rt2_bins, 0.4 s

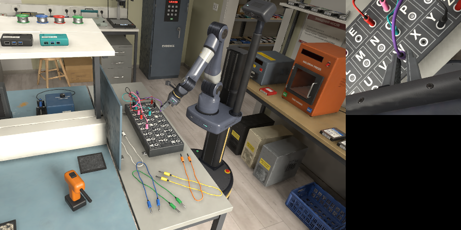R 400 -93 112, 36 -45 -82, -79 -62 0, 12. Base. Camera 1418 873 924, -65 -56 -52, -70 70 12

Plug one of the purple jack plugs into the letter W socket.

0 128 128 118 128 128 128 255 128 128 128
